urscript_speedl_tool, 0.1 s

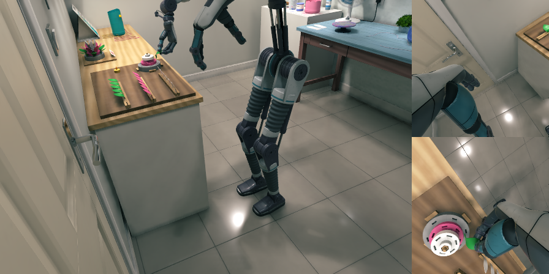R -299 476 1652, -51 55 -66, 55 80 24, 0, tips 22 49 153, 33 69 155, 9 67 155. L 26 251 822, 27 96 12, 87 -30 39, 119, tips 22 14 152, 30 -130 154, 6 -130 154. Base. Camera 1398, -4 56 83, 100 7 0

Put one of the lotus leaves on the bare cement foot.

speedl(in_tool([0.001, 0.007, -0.002, 0.03, -0.01, 0.02]), a=5) # right
rq_move(255) # right
set_thumb([0.000, 0.000, 0.000]) # right
set_index([0.000, 0.000, 0.000]) # right
set_middle([0.000, 0.000, 0.000]) # right
speedl(in_tool([0.000, 0.000, 0.000, 0.00, 0.00, 0.00]), a=5) # left
rq_move(0) # left
set_thumb([0.000, 0.000, 0.000]) # left
set_index([0.000, 0.000, 0.000]) # left
set_middle([0.000, 0.000, 0.000]) # left
set_base([0.000, 0.000, 0.00])
